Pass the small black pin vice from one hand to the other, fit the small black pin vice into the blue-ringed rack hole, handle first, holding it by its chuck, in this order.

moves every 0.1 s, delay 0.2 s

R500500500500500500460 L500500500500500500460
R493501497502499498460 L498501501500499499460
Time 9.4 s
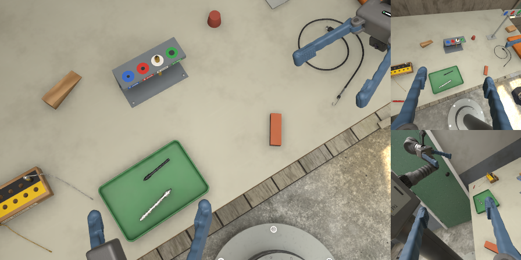C574 R553656313426512434442539572124e652683300 L483630255496573568600497509124e434622159

R482503493506498495460 L495502503501498497460
R467505487511497492460 L491504506501497495500
R456507483515496489460 L488505508502496493460
R450509481518496487460e464484535 L485506510502495491460
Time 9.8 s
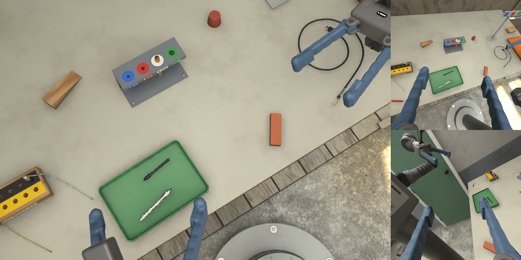C574 R549656311428517433442538572088e651682301 L482630256496573568599495511106e434622159

R449510481519496486460e457482536 L483507511503494490460
R448512481519496486460e451480534 L482507511503493489460
R449513481519496486466e447478532 L482507512503493489469
R450515482519496486500e444476528 L481507512503493489500
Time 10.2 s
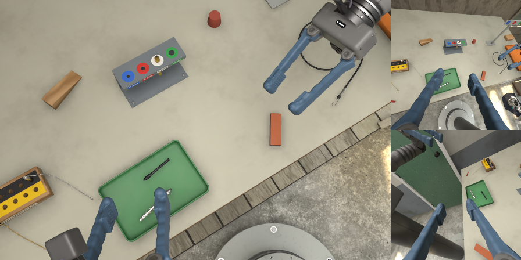C574 R532659305436541435443532576037e640677313 L477632260500572570597484516042e435627156

R452516482519496487500e441475524 L481507512503493489500
R453518483519495487500e440473520 L481507511503494489500
R455520484519495487500e438472516 L482507512503494489500
R456521485519496486500e438471511 L481507512503493489500
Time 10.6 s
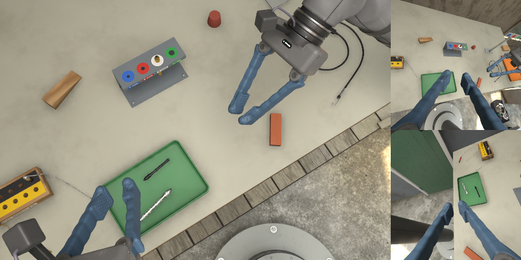C574 R513666298450567445443523579012e615666325 L470635264504569572592469524024e436634154

R459523485520496486500e438470506 L482507512503493489500
R461525486520496486500 L482508512503493489500
R463527487520495487500 L482507512503493490500
R466528489519495487500 L482507512503493490500
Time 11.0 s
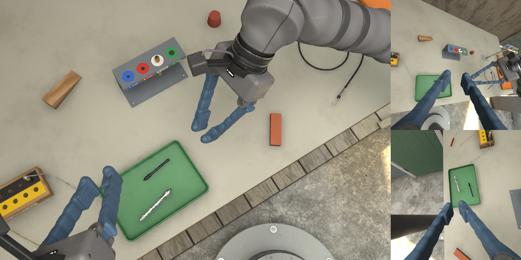C574 R500672293464583457442516580012e599659328 L464637268507566574586457530024e437638153

R469530490519495487500 L482507512503493490500
R471532491519496487500 L481507512503493489500
R474535492519496487500 L482507511503494489500
R477538493519496487500e451476477 L483506510503494490500
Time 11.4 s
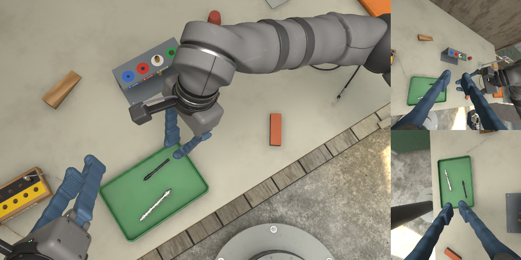C574 R488683289482595476439508579012e578648326 L458640272509563577577446535024e438643153

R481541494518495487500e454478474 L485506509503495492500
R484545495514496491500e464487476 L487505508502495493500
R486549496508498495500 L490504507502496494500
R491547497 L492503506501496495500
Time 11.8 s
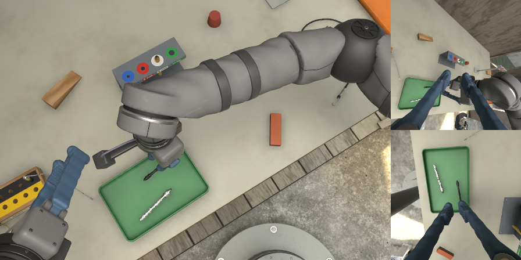C574 R480696287499600497435502576012e560640318 L452642276511559580567436538024e439647153

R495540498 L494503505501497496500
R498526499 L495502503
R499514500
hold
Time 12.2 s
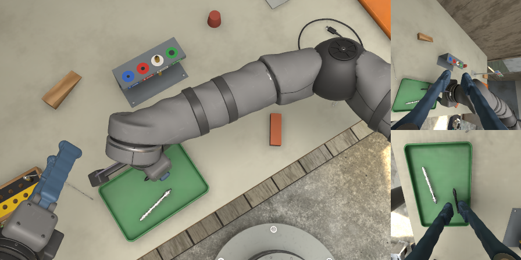C574 R477712286502600501434501575012e554643312 L449643278512558581562432540024e440649154

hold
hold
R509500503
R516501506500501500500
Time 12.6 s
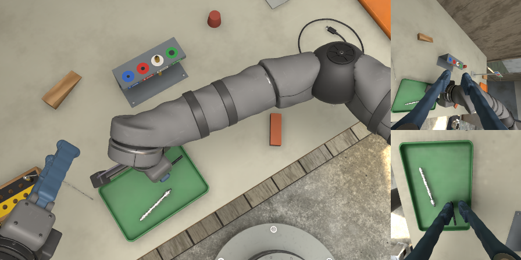C574 R476714286502600501434500575012e554645311 L449643278512557581561432540024e440650154

R522505508
R520510507500501500500
R513514505
R506515503
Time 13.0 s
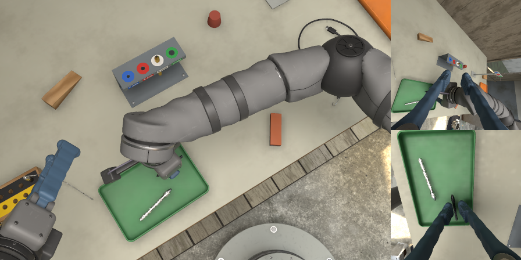C574 R482715288501600501435500576012e558645315 L449643278512557581561432540024e440650154

R501514501e501503500
R501512500
R501509500
R500507500
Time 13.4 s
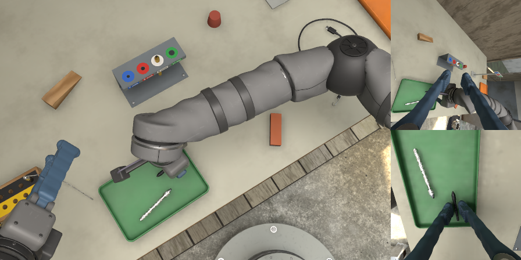C574 R484720289502600501435500576012e561648316 L449644278512557581561432540024e440650154

hold
R500507500500500500494
hold
hold
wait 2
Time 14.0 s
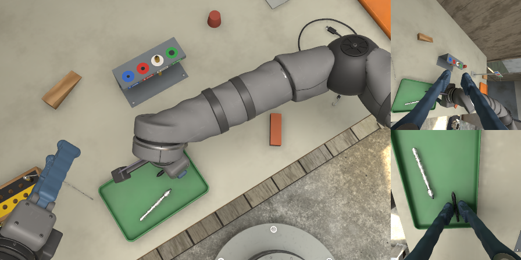C574 R484720289501600501435500576012e561648316 L449643278512557581561432540024e440650154

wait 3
R501505500
R501501500
R501495500
R501490500
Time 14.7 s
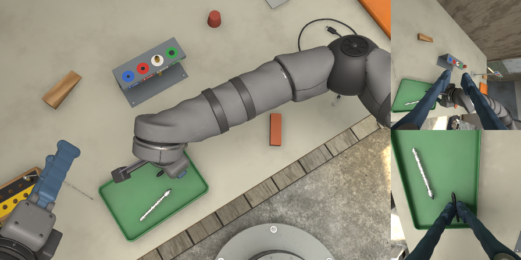C574 R484720289501600501435499576004e561648316 L449643278512557581561432540024e440650154

R500485500
R500488500
hold
hold
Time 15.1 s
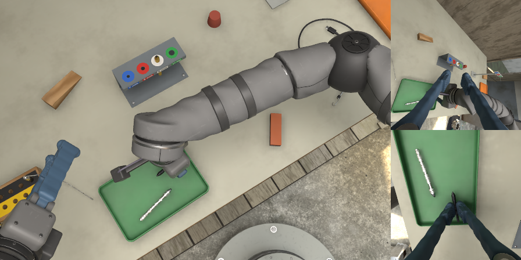C574 R484717289501600501435500576005e561646317 L449644278512557581561432540024e440650154

hold
R499488501498501501500
R498476502496502503500 L500501501
R495466504492505507500 L501504505
R493464505488506511500 L502508511
